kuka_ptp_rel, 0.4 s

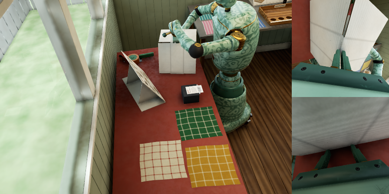R joints 44 62 -69 111 116 -36 -55, 408 -147 17, 16 80 -57, 98 -18 1, 64. L joints 109 29 -88 104 136 -80 86, 439 -5 268, -10 -49 -87, -14 -86 50, 5. Torso joints 293. Base. Camera 607 1687 1353, 6 -72 -70, -99 3 -11

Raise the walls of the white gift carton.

R: PTP_REL {A1 0.04, A2 -0.03, A3 -0.03, A4 0.01, A5 -0.10, A6 0.01, A7 0.11}
L: PTP_REL {A1 -0.65, A2 2.01, A3 0.82, A4 0.65, A5 0.40, A6 0.14, A7 -1.47}
L: GRIP(7.9)
